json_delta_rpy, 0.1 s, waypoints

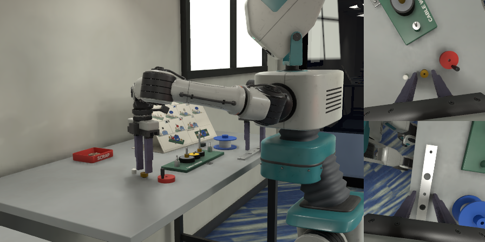R 315 -241 19, 0 0 -100, 100 9 0, 52. L 472 284 33, 0 0 -100, -96 28 0, 45. Base. Camera -409 1271 394, 58 -80 -15, -81 -59 -2

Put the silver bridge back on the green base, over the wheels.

{"right": {"position": {"x": -0.2, "y": -0.2, "z": -5.9}, "rotation": {"roll": -0.1, "pitch": 0.0, "yaw": 0.0}}, "left": {"position": {"x": 0.0, "y": -0.6, "z": -0.4}}}
